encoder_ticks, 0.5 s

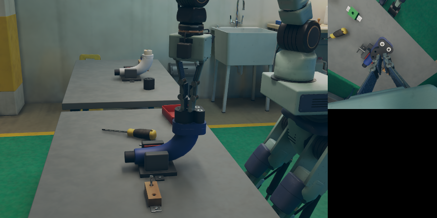R joints -31 26 -1 100 0 54 -26, 453 248 190, 0 0 -100, -83 56 0, 8. Torso joints 345. Base. Camera 662 1175 476, -15 -94 -30, -99 15 2
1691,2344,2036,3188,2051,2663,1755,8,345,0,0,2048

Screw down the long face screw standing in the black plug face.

1547,2359,1855,3183,2150,2670,2443,0,345,0,0,2048
